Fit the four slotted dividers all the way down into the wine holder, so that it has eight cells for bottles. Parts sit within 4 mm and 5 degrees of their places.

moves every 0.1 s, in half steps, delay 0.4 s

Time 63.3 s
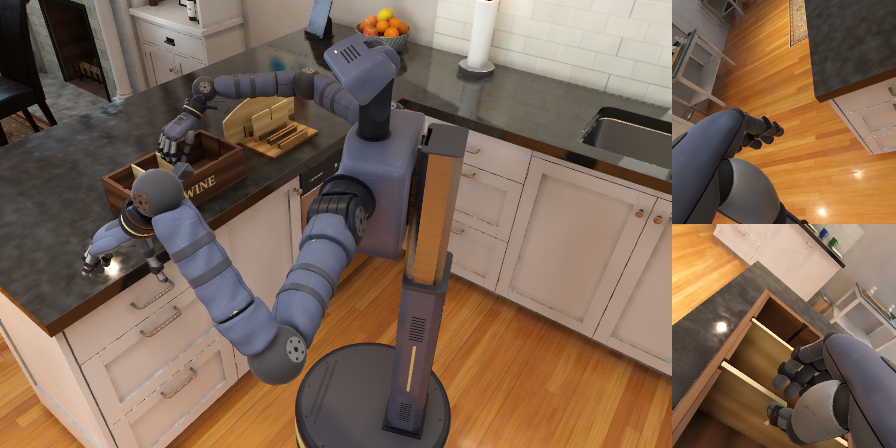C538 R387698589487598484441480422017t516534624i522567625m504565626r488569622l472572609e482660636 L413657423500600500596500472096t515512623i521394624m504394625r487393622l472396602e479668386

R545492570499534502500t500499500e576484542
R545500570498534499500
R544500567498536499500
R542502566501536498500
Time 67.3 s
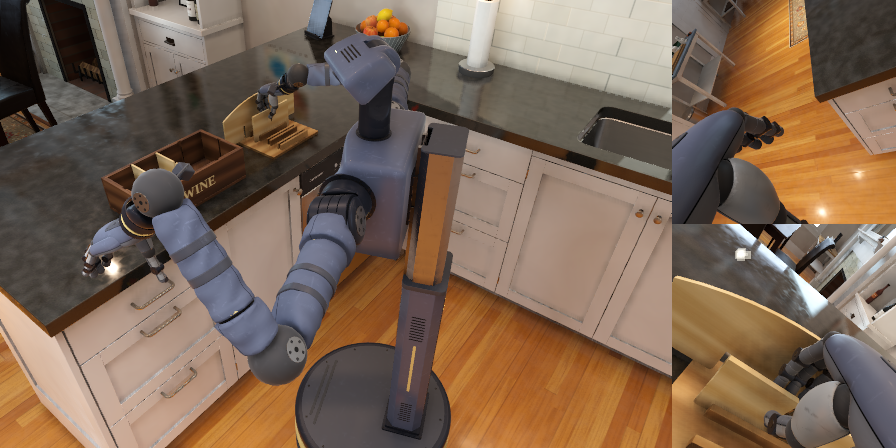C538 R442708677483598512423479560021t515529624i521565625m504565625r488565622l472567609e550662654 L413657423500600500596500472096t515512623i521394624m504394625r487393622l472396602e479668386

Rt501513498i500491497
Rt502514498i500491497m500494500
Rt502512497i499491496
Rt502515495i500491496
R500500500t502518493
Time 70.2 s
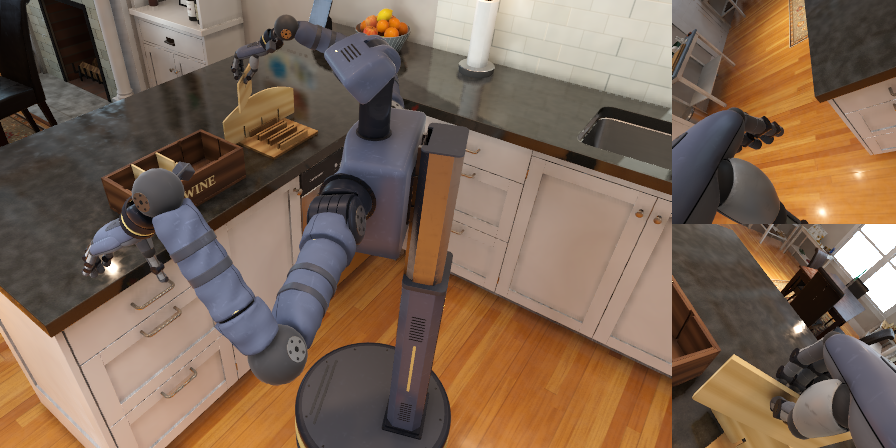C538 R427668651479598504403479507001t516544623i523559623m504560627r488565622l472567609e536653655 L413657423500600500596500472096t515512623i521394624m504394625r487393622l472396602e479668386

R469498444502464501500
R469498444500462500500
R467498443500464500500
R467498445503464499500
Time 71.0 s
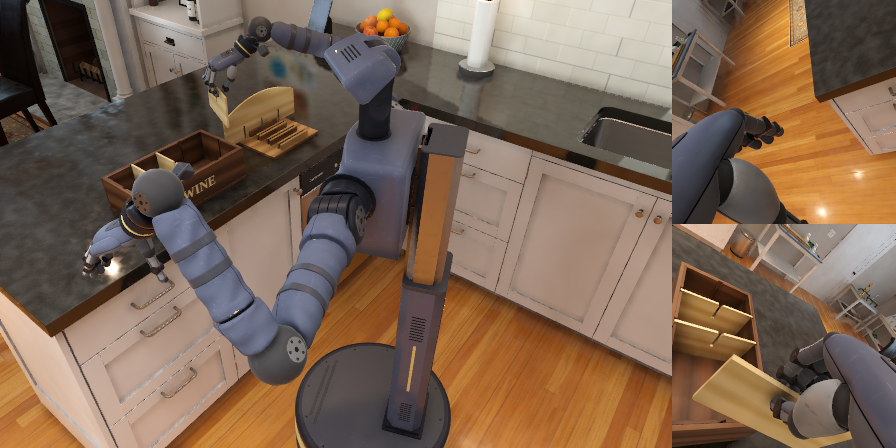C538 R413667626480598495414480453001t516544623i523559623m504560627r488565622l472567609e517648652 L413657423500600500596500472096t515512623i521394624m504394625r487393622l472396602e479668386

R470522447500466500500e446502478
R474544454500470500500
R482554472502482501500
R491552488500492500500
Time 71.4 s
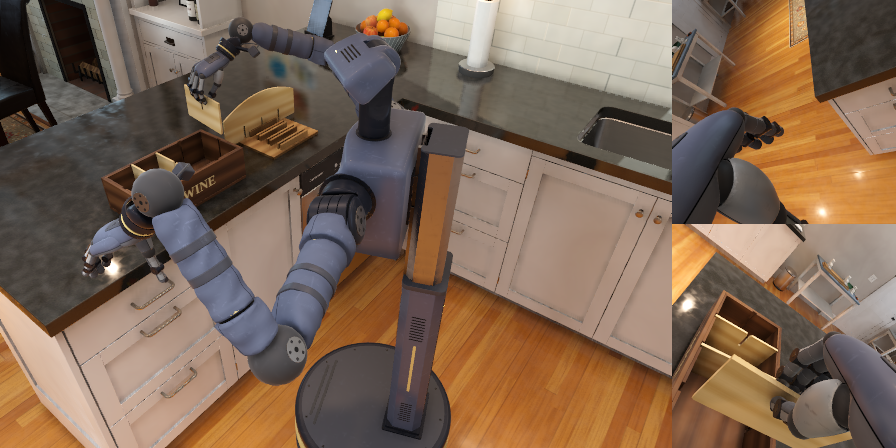C538 R405667613482598491431481430001t516544623i523559623m504560627r488565622l472567609e503647648 L413657423500600500596500472096t515512623i521394624m504394625r487393622l472396602e479668386

R501532498
hold
hold
hold
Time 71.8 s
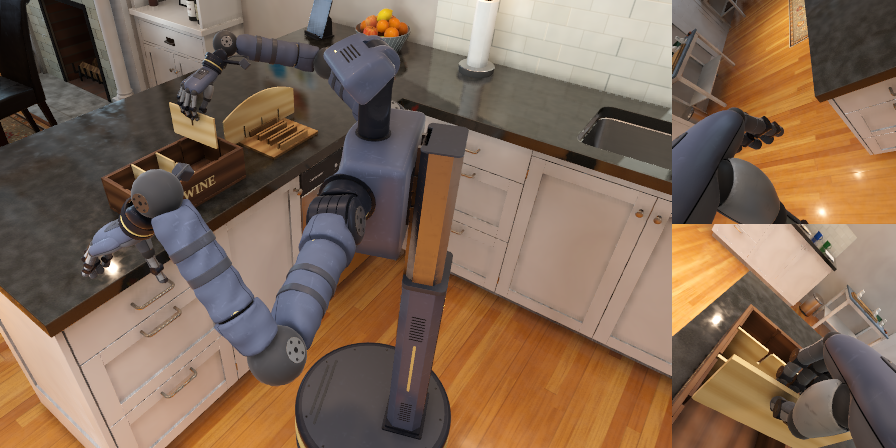C538 R401678606484598489442481420001t516544623i523559623m504560627r488565622l472567609e497652645 L413657422500600500596500472096t515512623i521394624m504394625r487393622l472396602e479668386

R498500499
R500502500502502501500
R500504500502504501500
R501504498501506503500
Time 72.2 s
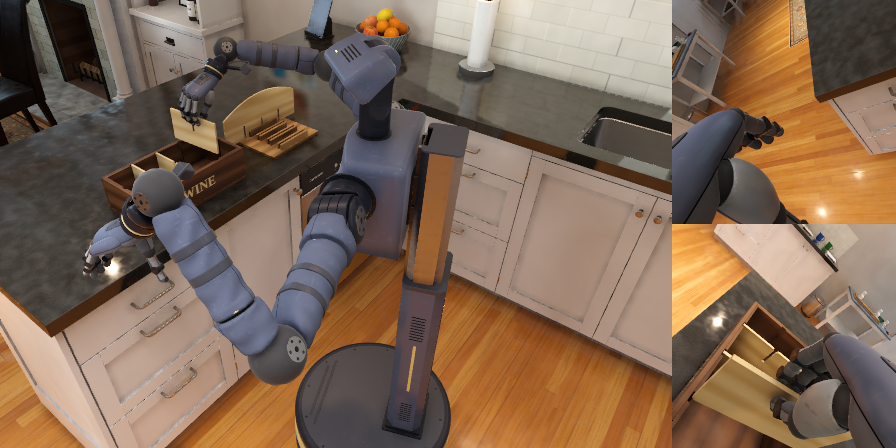C538 R402679606484598489442481420001t516544623i523559623m504560627r488565622l472567609e497652646 L413657422500600500596500472096t515512623i521394624m504394625r487393622l472396602e479668386

R501504498503506503500
R501506498504506501500
R499506497502506501500
R500506500501506503500
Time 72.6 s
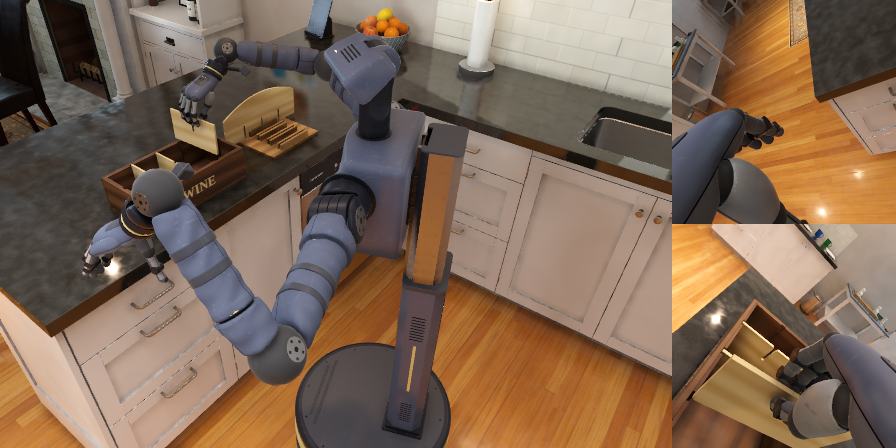C538 R401680606483598490440481422001t516544623i523559623m504560627r488565622l472567609e498652646 L413657423500600500596500472096t515512623i521394624m504394625r487393622l472396602e479668386

R500504500501506503500
R500508500
R500510500
R500510500
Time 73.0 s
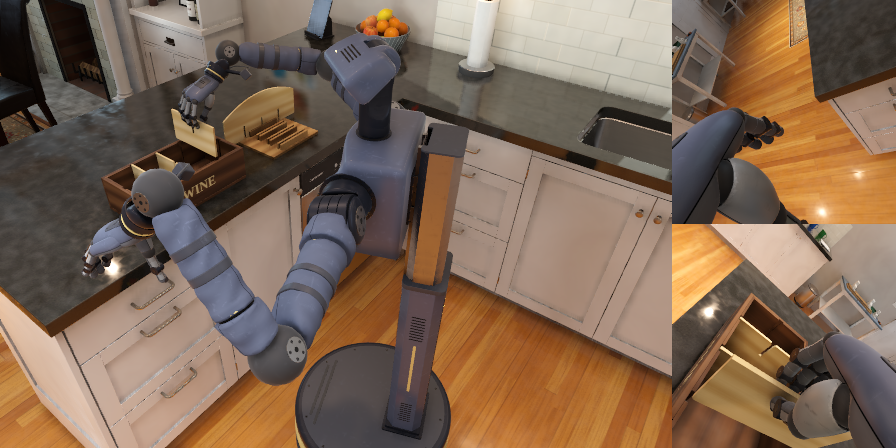C538 R401681605481598493437482424001t516544623i523559623m504560627r488565622l472567609e499652647 L413657422500600500596500472096t515512623i521394624m504394625r487393622l472396602e479668386

R500510500
R500510500498500495500
R500508500493500491500
R500508500e492500497
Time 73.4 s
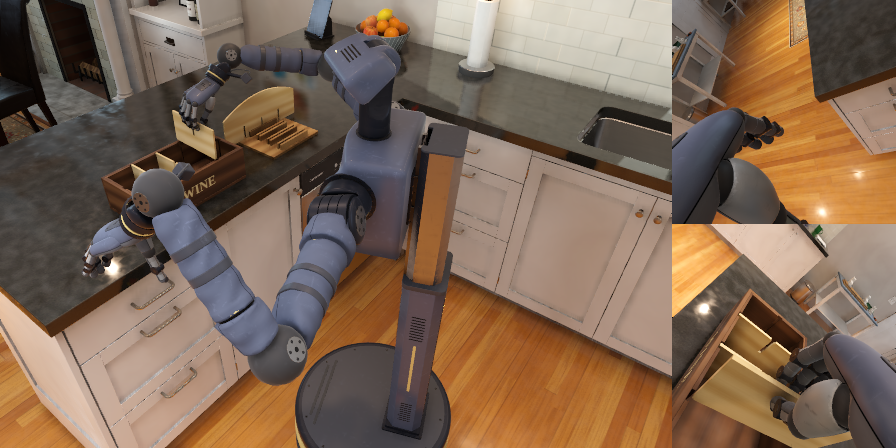C538 R401683606480598493436482425001t516544623i523559623m504560627r488565622l472567609e499653647 L413657423500600500596500472096t515512623i521394624m504394625r487393622l472396602e479668386

R499510502e498496499
R499510502
R499508502
hold
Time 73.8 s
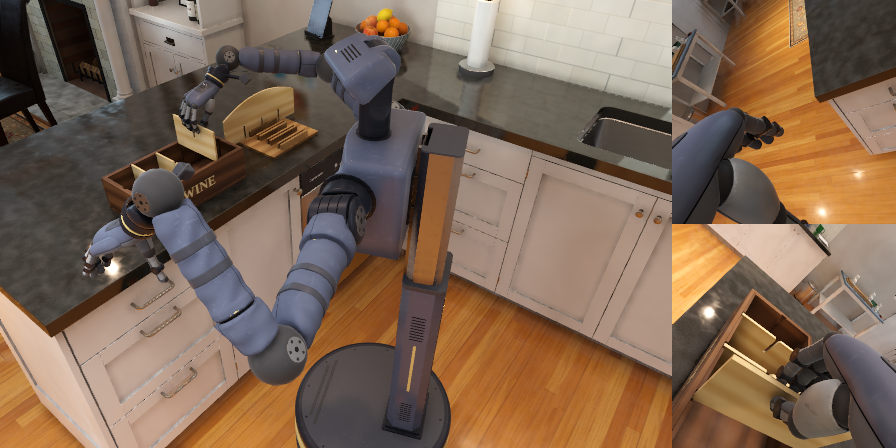C538 R401686606484598490435482426001t516544623i523559623m504560627r488565622l472567609e498654646 L413657423500600500596500472096t515512623i521394624m504394625r487393622l472396602e479668386

hold
hold
R502516501
R502534501501500498500
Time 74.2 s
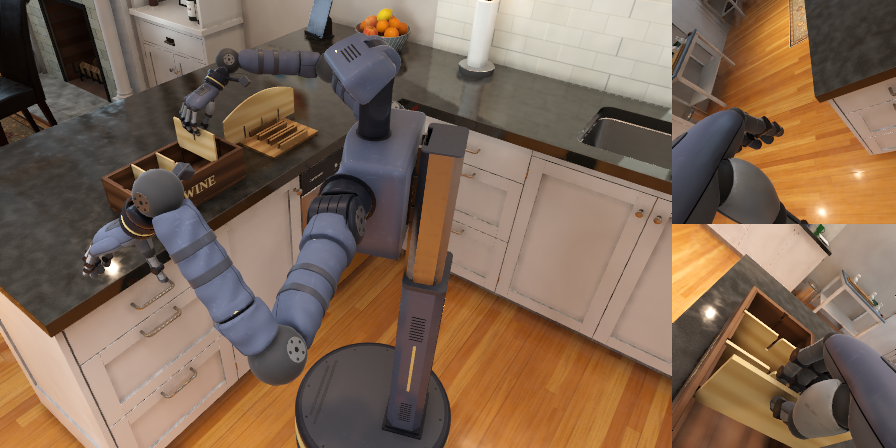C538 R401687606484598490435482426001t516544623i523559623m504560627r488565622l472567609e498654647 L413657423500600500596500472096t515512623i521394624m504394625r487393622l472396602e479668386

R502544501
R500544500
R500542500
R500542500
R500542500
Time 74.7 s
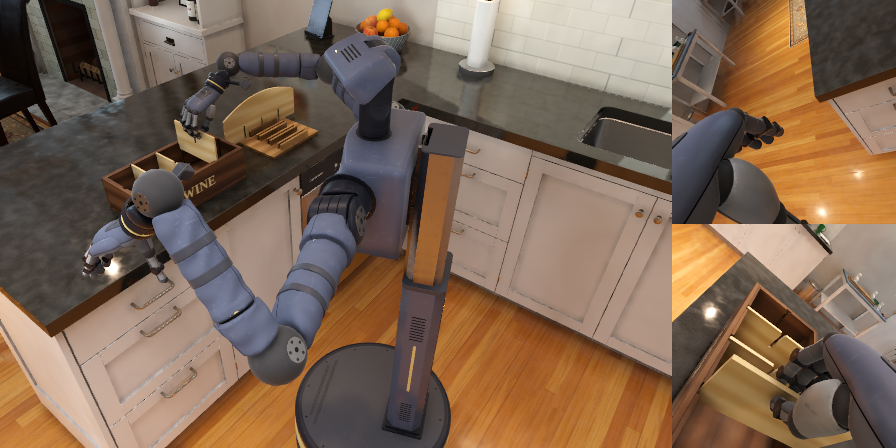C538 R401692606485598490435483426001t516544623i523559623m504560627r488565622l472567609e498657647 L413657422500600500596500472096t515512623i521394624m504394625r487393622l472396602e479668386

R500542500e500514500
R500534500e502508501
R502522501e502506501
R502510501e502504501
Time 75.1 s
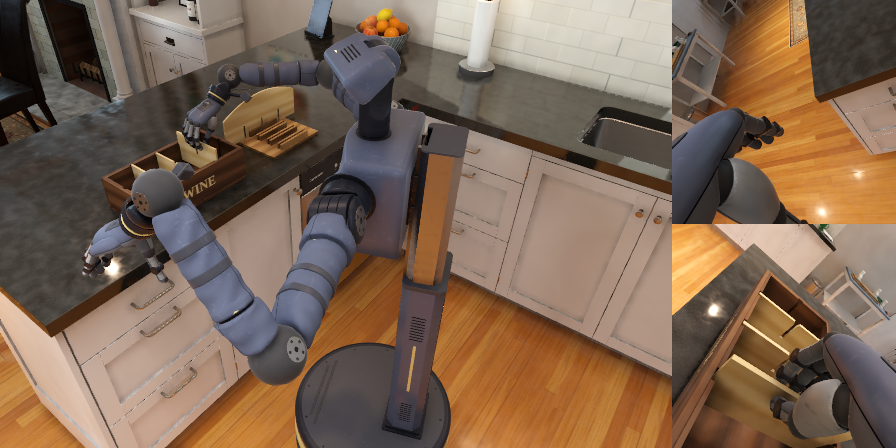C538 R401702606485598490435483426001t516544623i523559623m504560627r488565622l472567609e499661647 L413657422500600500596500472096t515512623i521394624m504394625r487393622l472396602e479668386

Re500502500
hold
hold
Rt500503499i499495498m500496498
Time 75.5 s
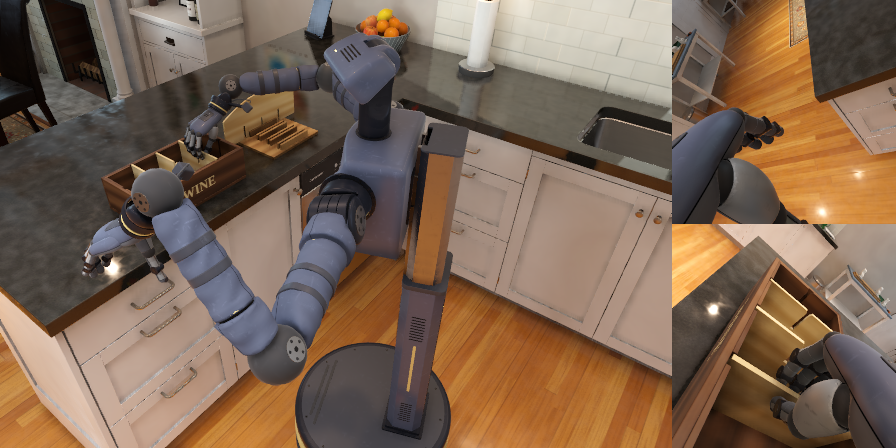C538 R401709606485598490435483426001t516544623i523559623m504560627r488565622l472567609e499662647 L413657423500600500596500472096t515512623i521394624m504394625r487393622l472396602e479668386

Rt499500500i500499500m500499500
Rt500499500i500502500m500502500r500502500l500502500
R500496500t500498499i501503500m500503500r500503500l500503500
R500472500t500497499i500504500m500504499r500505500l500505500
R500442500t500497500i500504500m500504500r500503500
R500416500t500493501i500503501m500504500r500499500l500499500e503462499
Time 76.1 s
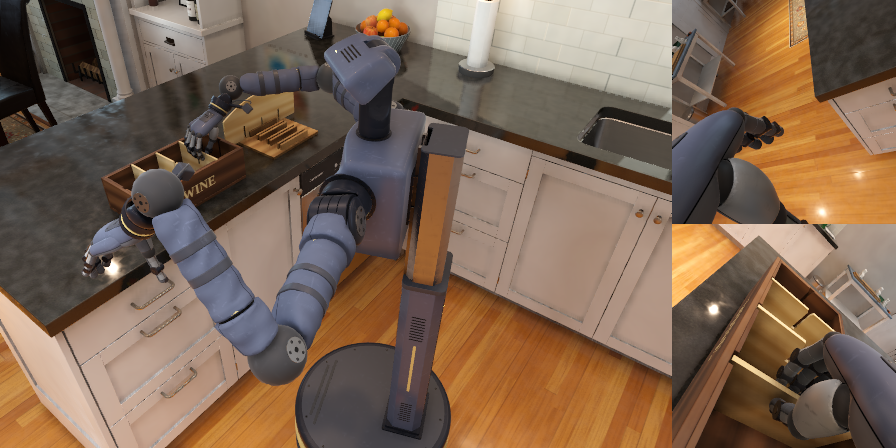C538 R401708606485598490435483426004t515541623i523560623m504561627r488566622l472568609e499662647 L413657422500600500596500472096t515512623i521394624m504394625r487393622l472396602e479668386

R504404506498504499500t500492502i499502502m500502500r500496500l500496500
R513418528498516499500t500492501m500500499
R524446556499528502500t500495501i499499501m500499499
R530474570499534502500l500499500
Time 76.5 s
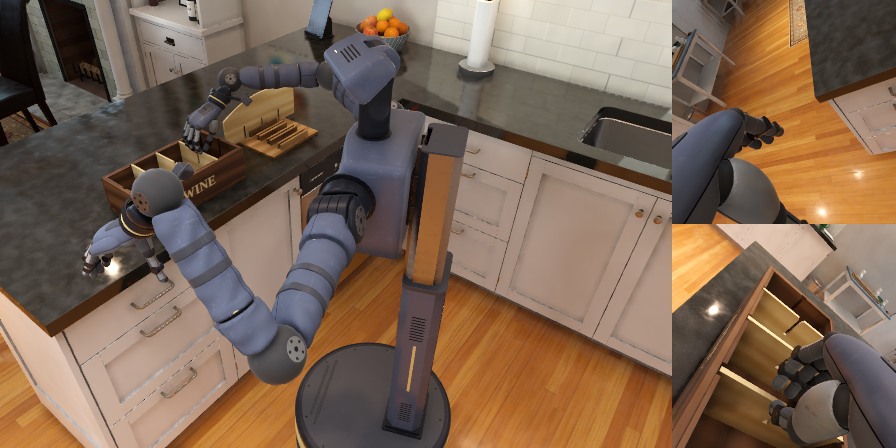C538 R401697606485598491435483426012t515538623i523565623m504566626r488569622l472572609e499658647 L413657423500600500596500472096t515512623i521394624m504394625r487393622l472396602e479668386

R531492573497538501500t500498500i499499500
R530500570498538499500t500499500e560498517
R530500568498536499500e557498514
R530500568499536502500e553498511
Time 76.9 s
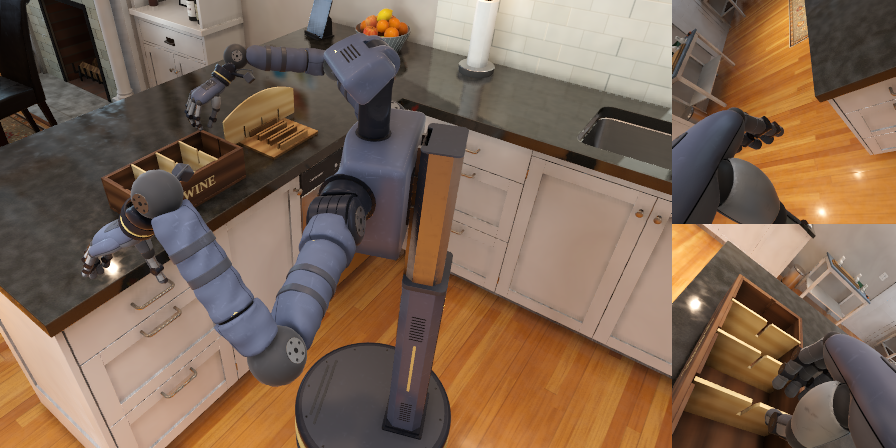C538 R405685616483598493423482439020t515530624i522565625m504566625r488566622l472568609e508653650 L413657422500600500596500472096t515512623i521394624m504394625r487393622l472396602e479668386

R530502570499538502500
R530502570500538500500
R532502571498538499500
R530502570498536499500
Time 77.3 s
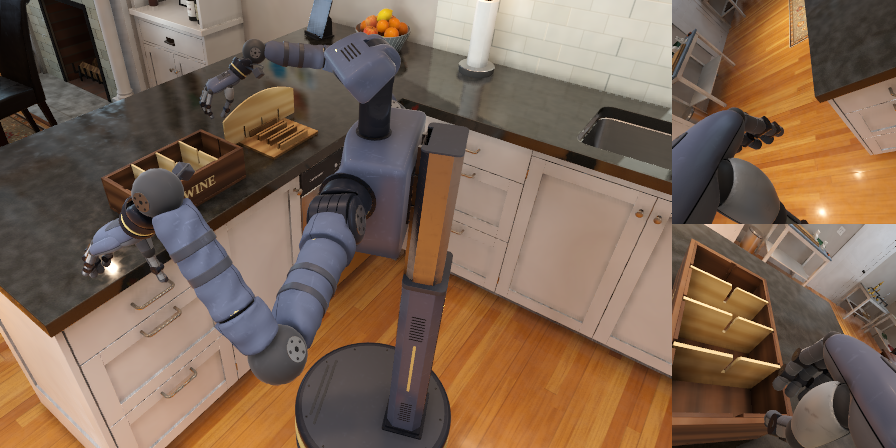C538 R412685632481598496409481464021t515529624i521565625m504565625r488566622l472568609e520653654 L413658422500600500596500472096t515512623i521394624m504394625r487393622l472396602e479668386

R530500570500536500500
R530500570499538502500
R530500570499538502500
R530502570500536500500
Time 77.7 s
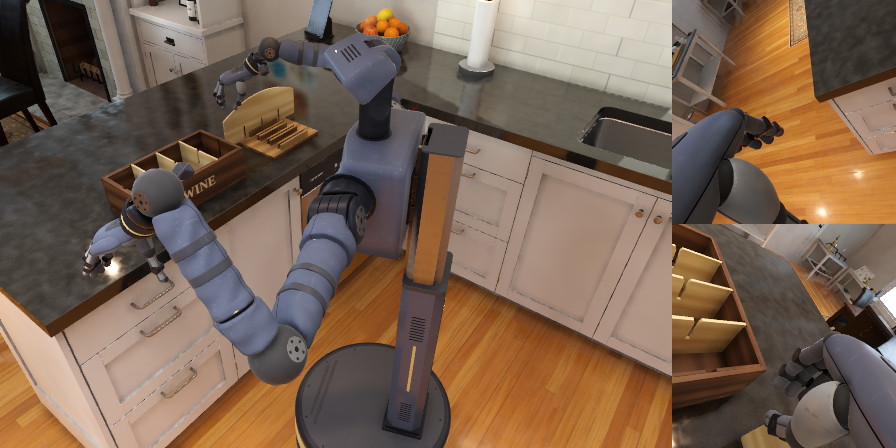C538 R419685648480598501402480491021t515529624i521565625m504565625r488566622l472568609e530655655 L413657423500600500596500472096t515512623i521394624m504394625r487393622l472396602e479668386

R530502570500536500500
R530502570500538500500
R530500570500538500500
R530500570497538501500
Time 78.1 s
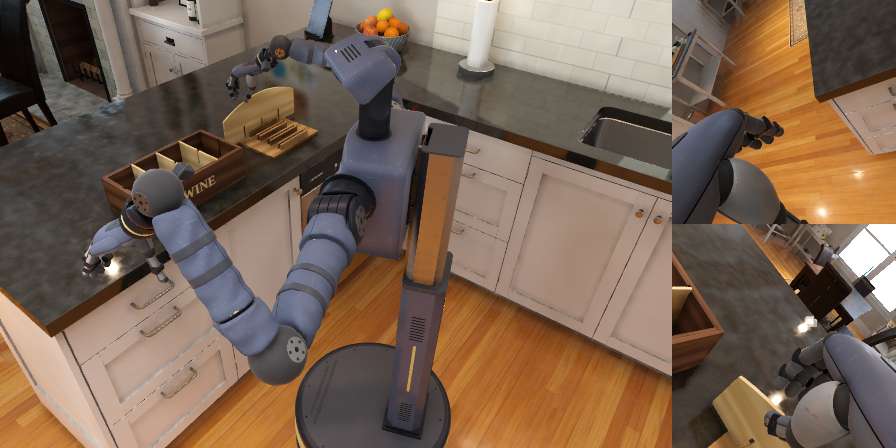C538 R425685664480598506404479519021t515529624i521565625m504565625r488566622l472568609e537657655 L413657423500600500596500472096t515512623i521394624m504394625r487393622l472396602e479668386

R527500567497536501500e507496498
R523502555500528500500e504494499
R515500540500520500500
R510502520500512500500
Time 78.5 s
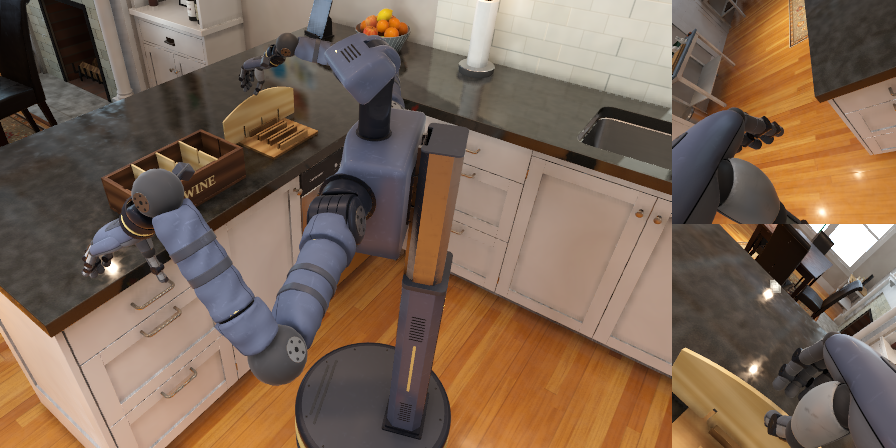C538 R432685679482598510414479546021t515529624i521565625m504565625r488566622l472568609e541658655 L413657423500600500596500472096t515512623i521394624m504394625r487393622l472396602e479668386

R502500505
hold
hold
R500516500
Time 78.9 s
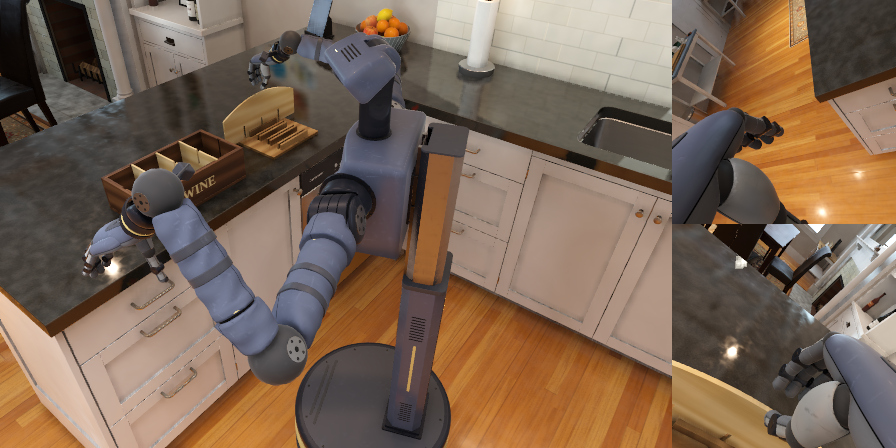C538 R435686689483598512423479560021t515529624i521565625m504565625r488566622l472568609e541657655 L413657423500600500596500472096t515512623i521394624m504394625r487393622l472396602e479668386

R497532501
R499540502
R500538500
R500532500
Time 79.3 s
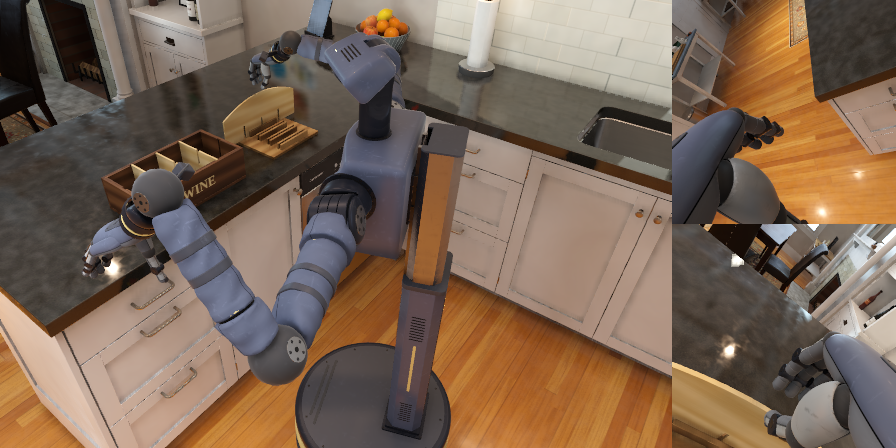C538 R435687689483598512423479560021t515529624i521565625m504565625r488566622l472568609e541657655 L413657422500600500596500472096t515512623i521394624m504394625r487393622l472396602e479668386

R501526498
R502516501
R500504500
hold
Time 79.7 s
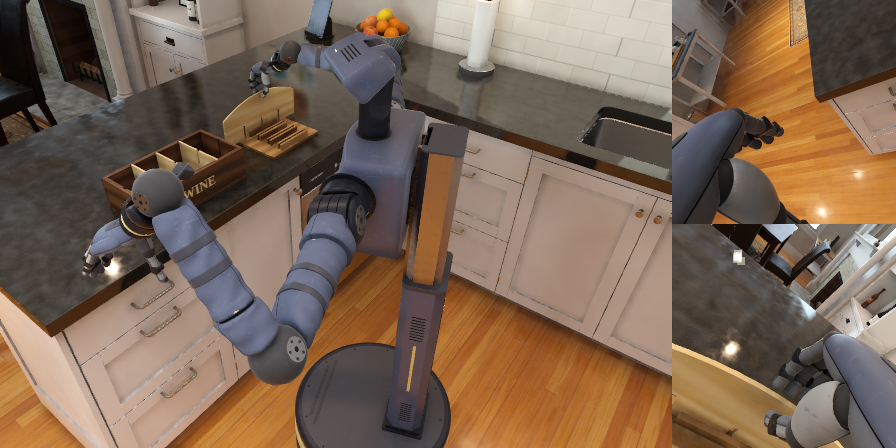C538 R435695689483598512423479560021t515529624i521565625m504565625r488566622l472568609e542659655 L413657423500600500596500472096t515512623i521394624m504394625r487393622l472396602e479668386

hold
hold
Rt501506500i500496500m500495500
Rt501512499i501491497m500495501
Rt501513498i500491497m500495500
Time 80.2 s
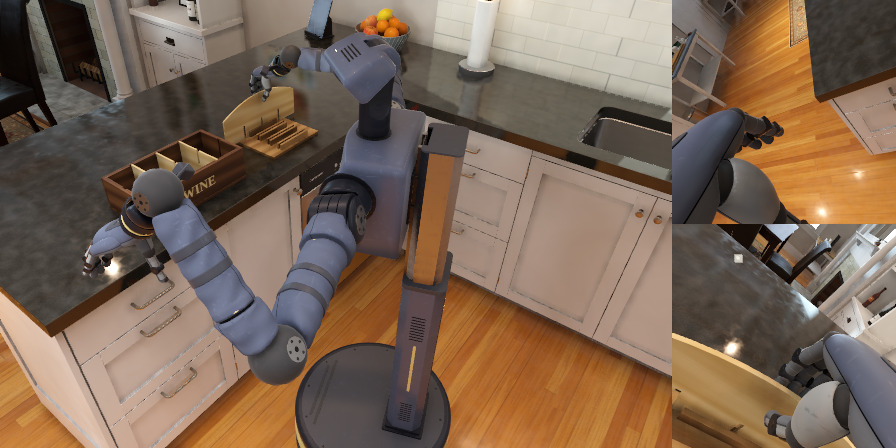C538 R435697689483598512423479560021t515529624i521565625m504565625r488566622l472568609e542659655 L413657423500600500596500472096t515512623i521394624m504394625r487393622l472396602e479668386

Rt502514497i500491497m500495500
Rt502515496i499491496m500496499
Rt502516495
Rt502519493
Rt502520492m501496498
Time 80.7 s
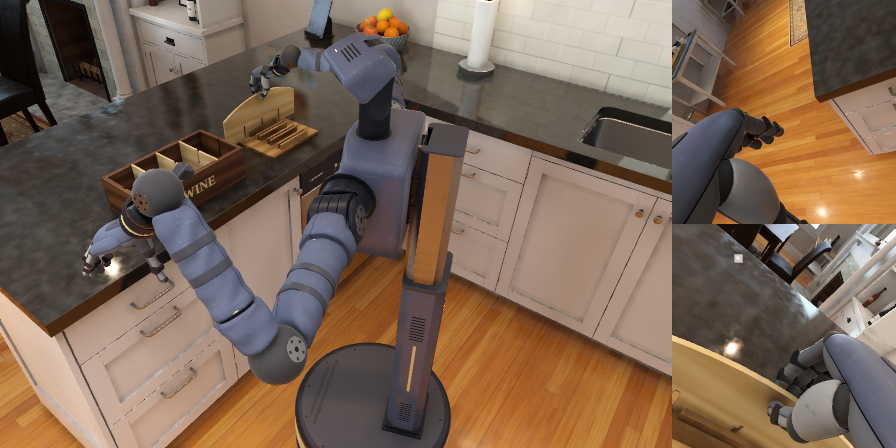C538 R435697689483598512423479560003t516540623i521557623m504559626r488566622l472568609e542659655 L413657423500600500596500472096t515512623i521394624m504394625r487393622l472396602e479668386

Rt502520491m501494497
Rt502521490m501492496
hold
hold
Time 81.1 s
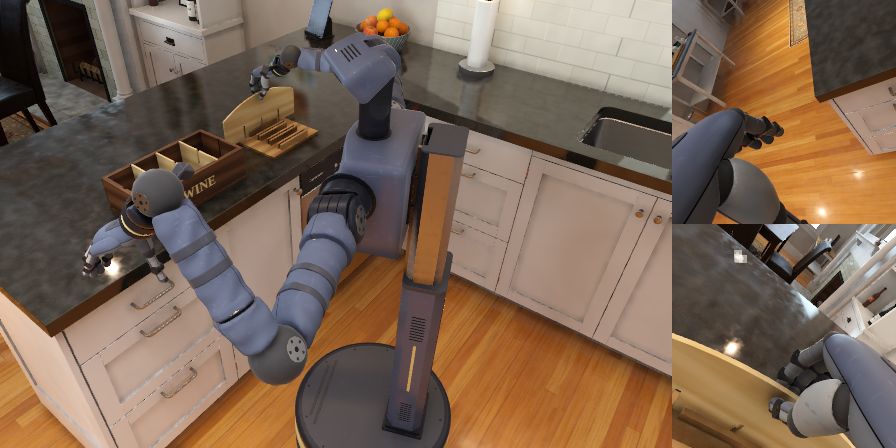C538 R435697689483598512423479560001t516543623i521559623m504559626r488566622l472568609e542659655 L413657423500600500596500472096t515512623i521394624m504394625r487393622l472396602e479668386

R502470501
R501440498
R497412490
R492398482
R480402461e468468499
R467418439501500498500
